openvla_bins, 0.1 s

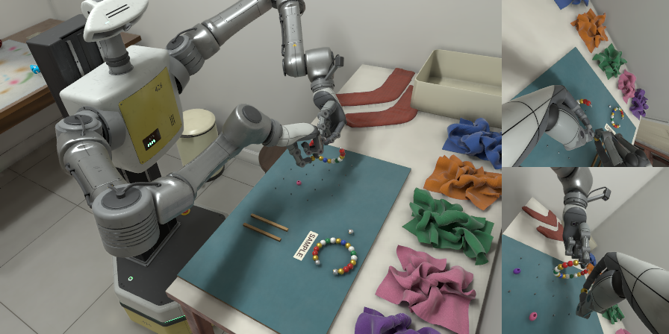R 161 -18 1030, 45 71 53, 82 -57 6, 0, tips 18 41 122, 19 64 123, 7 48 68, -11 46 60. L 195 -78 1055, -42 76 -50, -68 -62 -39, 1, tips 17 -38 134, 17 -63 135, 7 -49 68, -11 -47 60. Camera 786, -11 -75 -65

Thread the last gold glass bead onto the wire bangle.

138 122 125 124 131 117 0 128 128 128 128 128 128 128 128 128 128 128 128 128 128 128 128 128 128 0 128 128 128 128 128 128 128 128 128 128 128 128
